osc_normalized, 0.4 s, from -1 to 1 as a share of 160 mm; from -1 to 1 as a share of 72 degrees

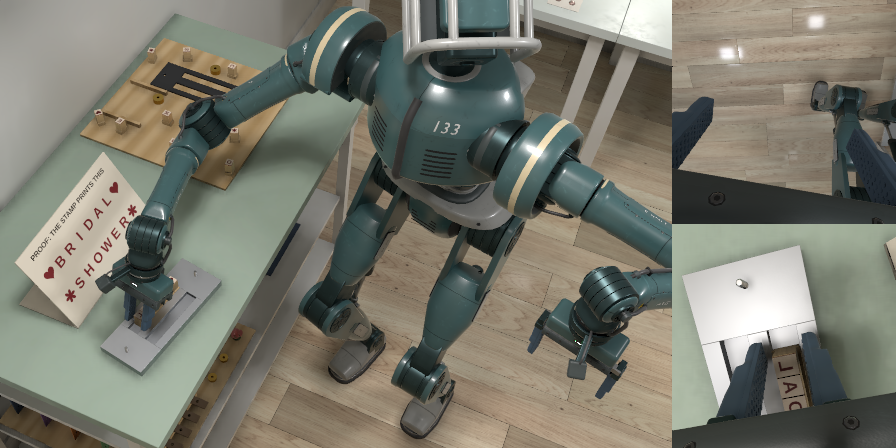R 576 -277 37, 31 3 -95, 11 -99 1, 30. L 296 433 302, 0 0 -100, 0 -100 0, 110. Base. Camera 1044 499 1456, -50 -35 -79, -63 78 5

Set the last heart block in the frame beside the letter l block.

[-0.003, -0.002, 0.176, -0.001, -0.003, -0.007, 0.38, 0.000, 0.000, 0.000, 0.000, 0.000, 0.000, -1.00, 0.000, 0.000, 0.000]
